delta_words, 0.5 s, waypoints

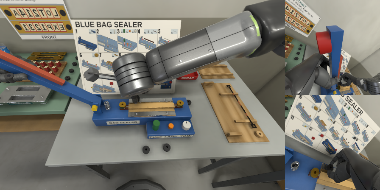R -18 359 288, -1 100 0, 14 1 99, 9, tips 14 29 124, 16 63 125, 6 44 71, -10 40 63, -21 39 57. L -291 203 246, 98 17 4, 4 0 -100, 16, tips 15 -25 124, 15 -66 126, 6 -45 62, -10 -43 55, -22 -41 51. Base. Head -4 40. Camera 446, 1 77 64, 100 -1 0

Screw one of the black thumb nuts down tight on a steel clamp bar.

R left 1 cw 70 close 9t502510498i501491498m500500495r500500495l500500496 L up 1 close 15t502485497i502516496m500500500r500500500l500500500 B500500500
